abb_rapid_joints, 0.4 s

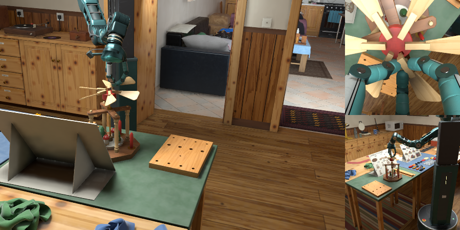R joints -93 50 69 -25 -90 -140, 90 578 1077, -5 -1 -100, -68 -73 4, 9, tips 0 -12 151, 15 9 153, -9 5 151. Torso joints 775. Base. Camera 473 1877 1502, -41 -83 -38, -90 43 5
MoveAbsJ [-93.0,49.6,69.3,-25.1,-89.7,-140.1], vmax, fine, tool0;
g_MoveTo 9.3;
Set_thumb [0.0,-11.5,151.2];
Set_index [14.8,8.6,152.7];
Set_middle [-8.8,5.1,150.6];
Set_torso [774.7];
Set_base [0.0,0.0,0.0];

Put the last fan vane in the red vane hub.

MoveAbsJ [-93.5,51.7,64.6,-26.3,-89.9,-138.9], vmax, fine, tool0;
g_MoveTo 0.0;
Set_thumb [0.0,-8.8,150.0];
Set_index [6.5,3.4,148.8];
Set_middle [-5.0,2.9,148.5];
